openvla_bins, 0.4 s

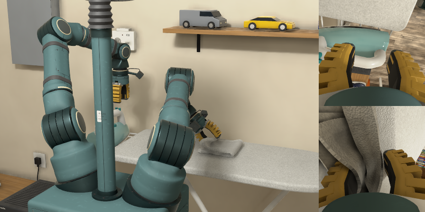R 220 134 1874, 69 72 -12, 61 -66 -44, 34. L -160 -32 1897, 0 97 25, -39 23 -89, 46. Camera 1521, -1 -97 -25

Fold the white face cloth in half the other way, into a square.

106 118 135 133 123 142 93 128 128 128 128 128 128 129
